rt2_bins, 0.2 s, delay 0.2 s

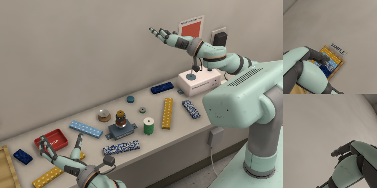R 560 -295 329, 92 -39 -4, 38 84 40, 61, tips 13 -11 103, 13 89 104, 5 37 63. L 498 209 259, 83 -55 10, -53 -83 -18, 81, tips 13 10 103, 18 -89 104, 3 -89 105. Camera -55 514 974, 49 -55 -68, -75 -66 0

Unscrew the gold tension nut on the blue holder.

0 114 163 110 179 190 131 63 128 128 128 128 128 128 128 128 128 128 128 128 128 128 128 0 128 128 128 128 128 128 128 128 128
